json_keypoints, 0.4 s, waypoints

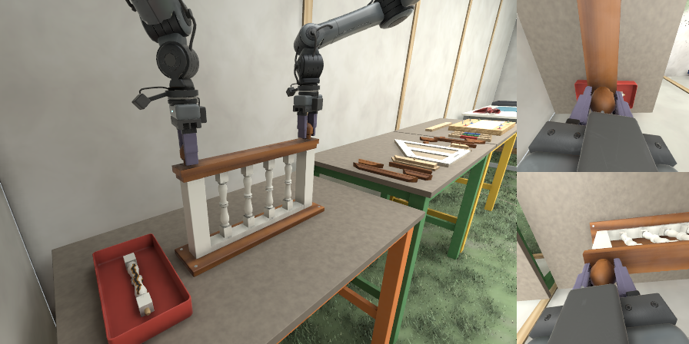R 441 -130 289, 0 0 -100, -9 100 0, 41. L 442 290 288, 0 0 -100, -98 21 0, 41. Base. Camera -110 524 451, 74 -59 -33, -63 -78 -2
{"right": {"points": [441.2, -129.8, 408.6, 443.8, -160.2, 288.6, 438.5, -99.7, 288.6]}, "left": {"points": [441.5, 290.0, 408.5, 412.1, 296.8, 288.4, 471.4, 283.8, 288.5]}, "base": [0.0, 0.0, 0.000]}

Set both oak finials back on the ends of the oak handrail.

{"right": {"points": [441.2, -129.8, 406.5, 422.6, -147.4, 286.6, 459.7, -112.3, 286.5]}, "left": {"points": [441.5, 289.2, 406.5, 430.4, 313.2, 286.7, 452.9, 267.3, 286.3]}, "base": [0.0, -0.2, 0.000]}
